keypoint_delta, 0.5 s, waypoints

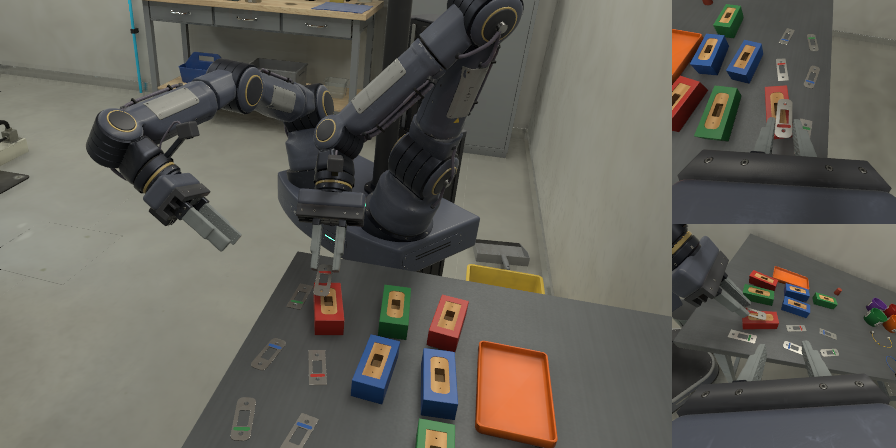R -144 437 722, 77 55 -32, -12 -37 -92, 50. L 7 509 774, -6 72 -70, -99 2 12, 24. Camera 578, 2 49 87, 100 -5 0

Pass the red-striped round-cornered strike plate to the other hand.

R500500500500500500500500500 L492502518528494487520496502
